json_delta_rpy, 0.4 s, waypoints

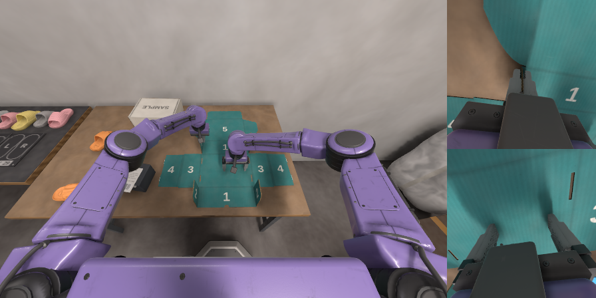R 504 -57 15, 0 0 -100, 1 -100 0, 93. L 677 120 35, 17 -1 -99, 1 -100 1, 7. Base. Head 0 53. Camera 122 0 674, 61 0 -79, 0 -100 0

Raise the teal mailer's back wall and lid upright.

{"right": {"position": {"x": 0.5, "y": -2.6, "z": -14.1}, "rotation": {"roll": 0.0, "pitch": 0.1, "yaw": -0.3}, "grip": 1.00}, "left": {"position": {"x": -51.9, "y": -1.7, "z": 28.8}, "rotation": {"roll": 0.6, "pitch": 8.4, "yaw": 0.0}, "grip": 0.04}}
